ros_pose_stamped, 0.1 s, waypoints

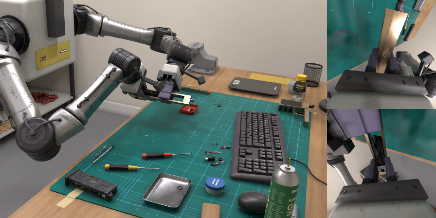R 449 -34 121, -1 70 -71, 0 -71 -70, 20. L 539 -20 103, 0 -71 -70, -1 -70 71, 22. Base. Camera 919 -1139 554, -30 87 -38, 94 34 5
right_pose: {position: {x: 0.4489, y: -0.0345, z: 0.1212}, orientation: {x: -0.925, y: 0.000, z: 0.005, w: 0.381}}
right_gripper: {position: 0.0200}
left_pose: {position: {x: 0.5395, y: -0.0205, z: 0.1034}, orientation: {x: 0.923, y: -0.004, z: 0.003, w: 0.385}}
left_gripper: {position: 0.0219}
base: {forward: 0.0000, left: 0.0000, turn_left: 0.000}

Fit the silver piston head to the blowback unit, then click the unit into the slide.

right_pose: {position: {x: 0.4471, y: -0.0358, z: 0.1183}, orientation: {x: -0.924, y: 0.000, z: 0.003, w: 0.382}}
right_gripper: {position: 0.0089}
left_pose: {position: {x: 0.5388, y: -0.0223, z: 0.1049}, orientation: {x: 0.923, y: 0.002, z: 0.000, w: 0.385}}
left_gripper: {position: 0.0093}
